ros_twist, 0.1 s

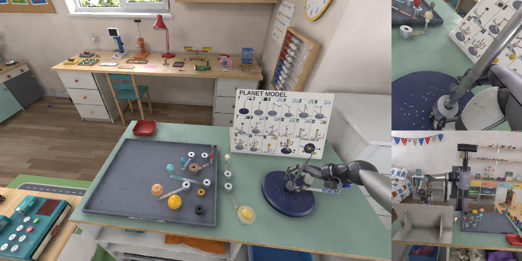R 437 -419 871, -7 37 -93, 98 18 0, 40, tips 12 13 104, 20 65 105, 5 66 105, -8 34 56. Base. Head -8 41. Camera 134 -15 1438, 75 -10 -65, -14 -99 0

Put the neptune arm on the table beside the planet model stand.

twist: {linear: {x: 0.000, y: 0.002, z: -0.008}, angular: {x: 0.00, y: 0.00, z: 0.00}}
gripper: {position: 0.040}
thumb: {thumb_x: 0.000, thumb_y: 0.000, thumb_z: 0.000}
index: {index_x: 0.000, index_y: 0.000, index_z: 0.000}
middle: {middle_x: 0.000, middle_y: 0.000, middle_z: 0.000}
ring: {ring_x: 0.000, ring_y: 0.000, ring_z: 0.000}
cmd_vel: {linear: {x: 0.000, y: 0.000}, angular: {z: 0.00}}
head: {pan: 0.00, tilt: 0.00}
